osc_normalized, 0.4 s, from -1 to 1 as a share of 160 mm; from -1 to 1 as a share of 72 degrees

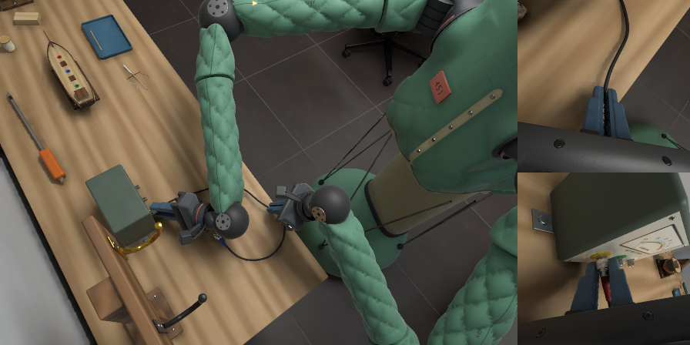R 842 4 37, 81 -45 -38, 16 -45 88, 14. L 545 66 38, 39 -36 -85, -68 -73 0, 4. Camera 764 327 897, -22 -39 -90, -96 26 12

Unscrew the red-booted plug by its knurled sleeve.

[0.018, 0.001, 0.005, 0.135, 0.048, 0.003, 0.48, -0.002, 0.003, 0.001, 0.000, 0.000, 0.000, 1.00]
